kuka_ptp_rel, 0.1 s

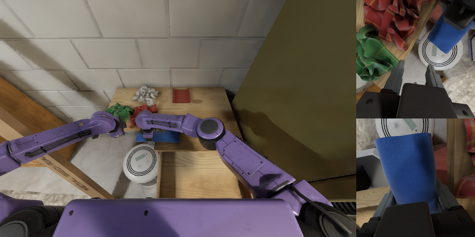R joints 76 -22 68 44 -64 -82 2, 464 165 840, 0 0 -100, 100 0 0, 71. L joints 88 79 72 125 -101 -71 5, 467 308 937, 38 0 -93, -87 -34 -35, 45. Torso joints 824. Base. Head 0 54. Camera 123 1 1530, 58 0 -81, 0 -100 0

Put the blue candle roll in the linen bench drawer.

R: PTP_REL {A1 -0.01, A2 -0.04, A3 0.00, A4 -0.07, A5 0.01, A6 -0.01, A7 -0.02}
R: GRIP(67.6)
